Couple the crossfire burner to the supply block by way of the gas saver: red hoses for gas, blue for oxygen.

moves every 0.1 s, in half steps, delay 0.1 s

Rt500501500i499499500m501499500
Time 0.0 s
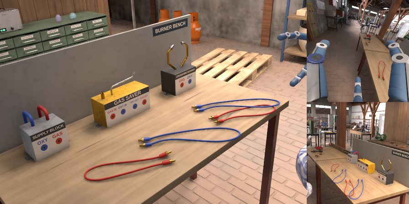C526 R600578461421515441447531579142t500418647i571541647m429541647e722569462

Rt500506500i492495501m508495501
Rt500525506i476486506m524486506
Rt500533506i470483505m530483505
Rt500530503i471483502m529483502
Rt500519499i473485499m527485499
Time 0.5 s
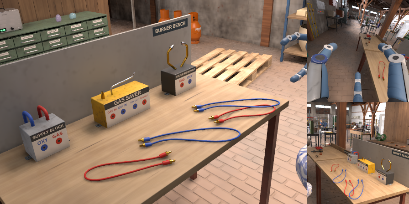C526 R600578461421515441447531579101t500441652i550529652m450529652e722569462

Rt500512497i476486497m524486497
Rt500512495i479488497m521488497
Rt500510496i481489496m519489496
hold
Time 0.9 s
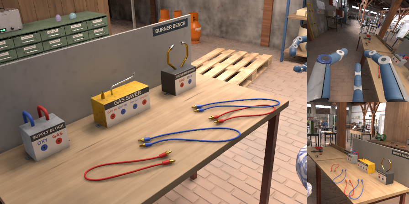C526 R600578461421515441447531579038t500464649i520511650m480511650e722569462

Rt500502499
hold
hold
hold
B505502500
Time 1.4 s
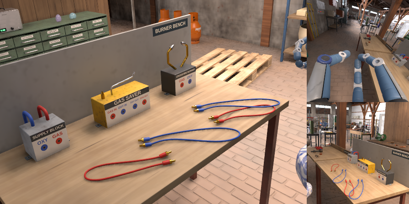C526 R600578461421515441447531579016t500470647i508504647m492504647e722569462

B513504500
B521507500
B529510500
B536513500
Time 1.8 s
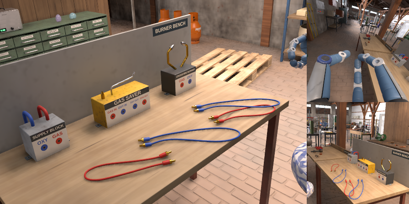C526 R595578464421515441447531579016t500470647i508504647m492504647e718569465

B541515500
B544516500
B547516500
B549517500
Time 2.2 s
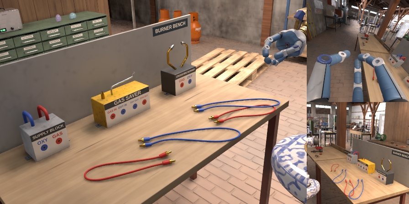C526 R579578473421515441447531579016t500470647i508504647m492504647e701569474

B549517500
B548517500
B544516500
B541514500
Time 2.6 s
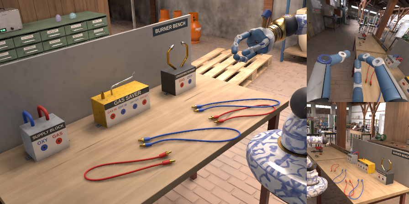C526 R559578484421515441447531579016t500470647i508504647m492504647e682569485

B534512500
B527510500
B520507500
B512504500
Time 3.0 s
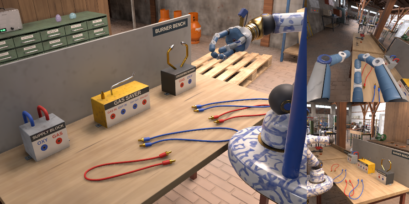C526 R544578492421515441447531579016t500470647i508504647m492504647e667569493

hold
hold
hold
hold
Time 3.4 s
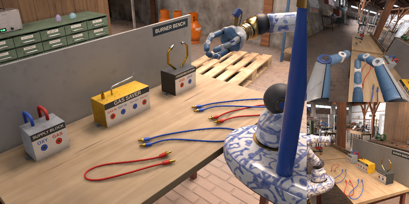C526 R542578494421515441447531579016t500470647i508504647m492504647e664569495

hold
hold
hold
R495506503506500499500
R486520509520502500500
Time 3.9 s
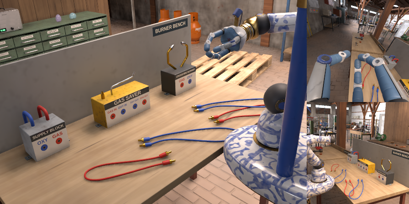C526 R542578494421515441447530579016t500470647i508504647m492504647e664569494

R477534517537502498500e473478484
R470544529550502499500e457466474
R464552541564498499500e444460473
R463558552573492497500e434456476
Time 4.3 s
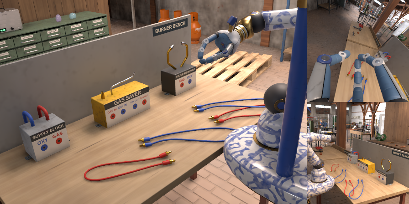C526 R536587499421533449447505585016t500470647i508504647m492504647e659564492

R460566567583486493500e419454478
R463570578586476491500e407454484
R469572591589466488500e398456494
R477574603586454482500e391458508
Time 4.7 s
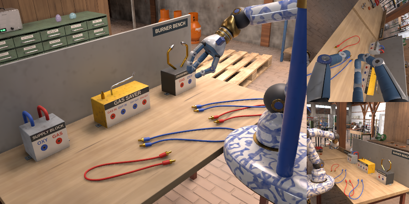C526 R529603515430564468434459564016t500470647i508504647m492504647e641554488

R486578612582444478500e387464523
R493580620576434474500e389472540
R502580624568426471500e394482557
R511580625559420471500e404492573
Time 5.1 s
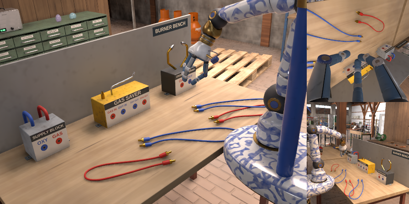C526 R527621541454588486412453498016t500470647i508504647m492504647e616546493

R518580626548412471500
R523576622537412474500
R527574615529414478500e449518599
R532572608525416482500e469524600
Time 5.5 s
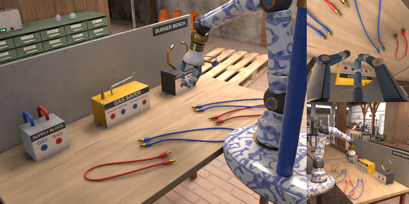C526 R532639568479598494430481431016t500470647i508504647m492504647e597546512

R534566599516422488500e484530595
R534562588511428491500e492532587
R532556578510436493500e501532579
R528546566507446497500e509530566
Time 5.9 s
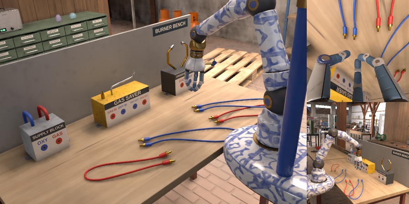C526 R540654589491599495479494402016t500470647i508504647m492504647e592553534

R524538553505454497500e511528552
R519530542504464500500e511522539
R515520528503476501500e510514526
R509510516503488501500e507508515
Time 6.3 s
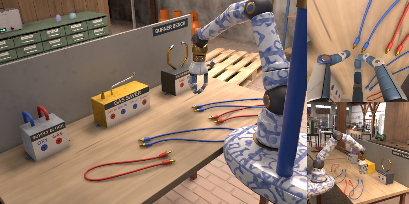C526 R545662600493600496511496401016t500470647i508504647m492504647e594559547

R503504505
hold
hold
R505512497
R514526496
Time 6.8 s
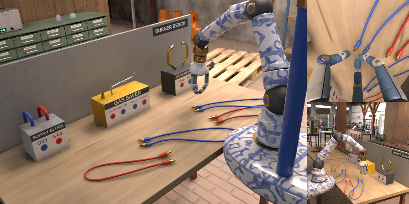C526 R546663602493600496515497401016t500470647i508504647m492504647e595560549

R524550495500502500500
R530568493
R526574495500502500500
R518562496
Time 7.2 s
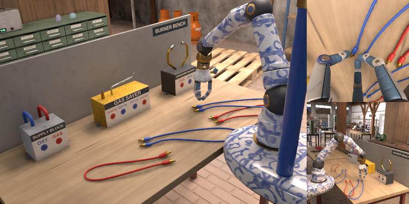C526 R551673600493600496514497401016t500470647i508504647m492504647e596562551

R507544497
R504526498
R502510499
R500508500
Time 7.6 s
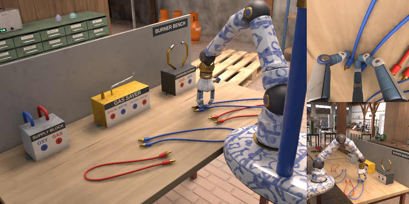C526 R553683600493600497513498401015t500470646i507504647m492504647e596565556

hold
hold
R500504500t500504500i497498500m504498499
R500500500
Rt500505500
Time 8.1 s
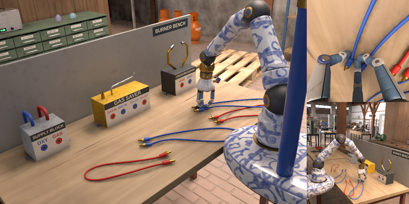C526 R553683600493600497513498401013t500472646i506503647m493503647e595565555

Rt500505500i496498500m506498499
Rt500505500i495497500m507497499
Rt500505500i494497499
Rt500505500i495498499
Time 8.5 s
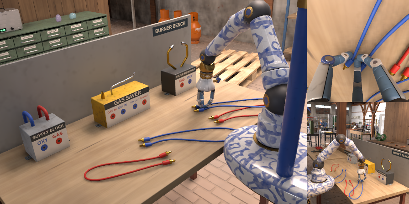C526 R553683600493600497513497401008t500477647i505502648m493502649e596565555

Rt500506500
Rt500506499i495498498
Rt500507499
R498496501t500507499
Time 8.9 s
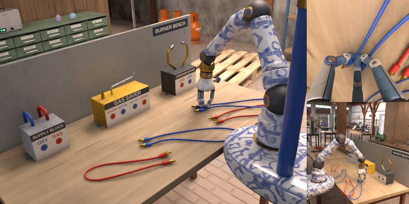C526 R553683600493600496513497401005t500481648i505502649m494502649e596565555

R498484501t500505498i492496496m510495495
R500464500t500509496i486492492m515492491
R502450499
R500456500t500508496i488494493m513493492
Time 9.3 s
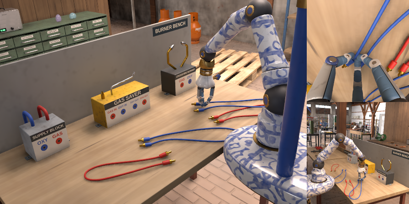C526 R553677600493600497513498401004t500482648i505502649m494502649e596563553

R500470500t500509496
R500486500500500500500t500510496i486493492m515492492
Rt500511495i485492490m516492490
Rt500512494i483492489m517491489
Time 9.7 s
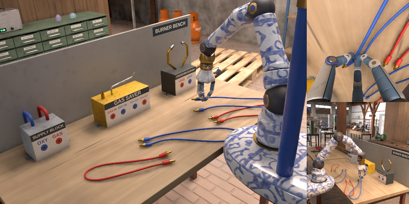C526 R553672600493600497513498401004t500482648i505501649m495502649e598560550

Rt500513494i482491488m519490488
R498498501t500514493i481490487m520490486
R493498510500504500500
R487498524501510502500
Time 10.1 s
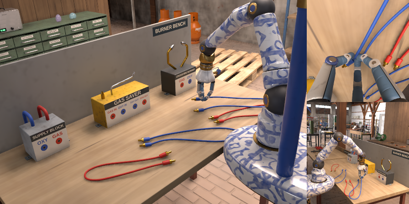C526 R553672600493600497513498401003t500482648i505501649m495502649e598560550

R483500543501520502500m520490487
R486498561502530504500
R504498571503540505500t500513495i483492489m518491489
R525500574503548507500t500514494i481491488m519490488
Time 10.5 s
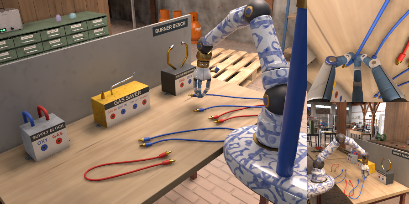C526 R550672611491600499495498400003t500482648i505501649m495502649e596564554

R539500575503552507500t500513494i483492489m518491488
R542500573502550508500t500509496i487494492m514493492
R546500580502546508500t500508497i488495494m512494493
R539502585501538506500i487494493m513494492
